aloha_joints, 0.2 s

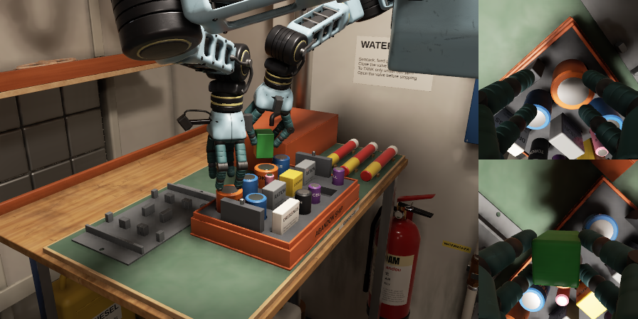R joints 76 31 -103 111 -126 79 46, 434 -86 1062, 28 -9 -96, -73 -67 -15, 35, tips 19 -26 130, 19 25 131, -19 26 130, -19 -25 130. L joints 75 36 -103 107 -111 75 36, 402 111 1040, 1 4 -100, 76 -65 -1, 41, tips 18 29 131, 19 -29 131, -19 -29 131, -19 28 131. Torso joints 939. Base. Camera -77 761 1382, 53 -77 -36, -83 -56 -1
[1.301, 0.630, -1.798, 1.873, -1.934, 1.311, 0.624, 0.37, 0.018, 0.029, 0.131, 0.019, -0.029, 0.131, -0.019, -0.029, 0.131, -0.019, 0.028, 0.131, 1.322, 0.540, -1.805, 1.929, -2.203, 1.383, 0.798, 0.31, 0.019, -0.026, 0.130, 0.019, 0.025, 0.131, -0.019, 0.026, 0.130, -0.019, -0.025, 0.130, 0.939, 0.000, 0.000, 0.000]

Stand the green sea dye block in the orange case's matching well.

[1.318, 0.585, -1.803, 1.700, -1.904, 1.260, 0.277, 0.37, 0.018, 0.029, 0.131, 0.019, -0.029, 0.131, -0.019, -0.029, 0.131, -0.019, 0.028, 0.131, 1.266, 0.536, -1.806, 2.081, -2.232, 1.541, 1.148, 0.18, 0.019, -0.015, 0.127, 0.019, 0.006, 0.125, -0.019, 0.007, 0.125, -0.019, -0.007, 0.125, 0.939, 0.000, 0.000, 0.000]
